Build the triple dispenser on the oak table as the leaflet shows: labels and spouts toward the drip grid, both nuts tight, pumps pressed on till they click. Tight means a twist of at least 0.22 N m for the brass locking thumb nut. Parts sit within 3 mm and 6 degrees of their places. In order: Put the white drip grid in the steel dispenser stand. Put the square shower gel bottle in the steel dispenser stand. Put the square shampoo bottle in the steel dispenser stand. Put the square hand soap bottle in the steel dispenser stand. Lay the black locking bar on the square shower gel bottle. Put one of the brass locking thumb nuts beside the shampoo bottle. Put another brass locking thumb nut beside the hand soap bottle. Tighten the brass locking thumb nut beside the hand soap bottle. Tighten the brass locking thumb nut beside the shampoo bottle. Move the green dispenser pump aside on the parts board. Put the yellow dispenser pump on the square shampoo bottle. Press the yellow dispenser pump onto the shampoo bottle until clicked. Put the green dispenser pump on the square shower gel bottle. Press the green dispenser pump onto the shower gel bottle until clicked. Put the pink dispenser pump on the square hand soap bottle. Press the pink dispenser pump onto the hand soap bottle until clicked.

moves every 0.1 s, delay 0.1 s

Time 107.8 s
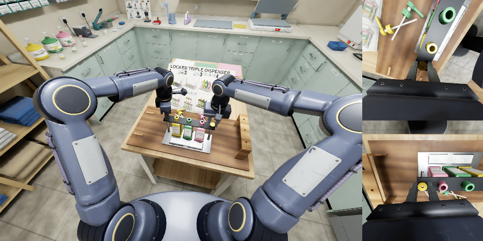C550 R539628351500600500401500514024e588550293 L481628364500600500509500400025e437546303

hold
L500499499500500500495
R499499499500503501495 L500499499500503500500
R499499499500521501500 L500499499500521500500
R499499499500540500500 L500499499500540499500
R499499499500549500500 L499499499500549499500e488507506
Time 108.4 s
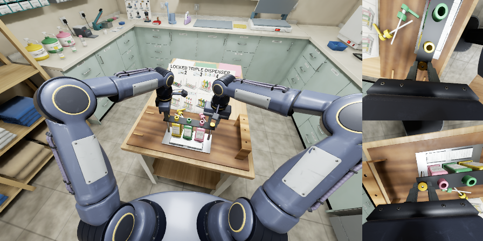C550 R539628351499600500409499542023e587548292 L481628364500600500479500402024e436547304

R499499499500551500500 L499499499500551500500
R499499499500551500500 L499500499500550500505
R499499499500551500500 L499500499500550500500
R499499499500551500500 L499500499500551500500e490509507
R499499499500550500500 L499500499500550500500
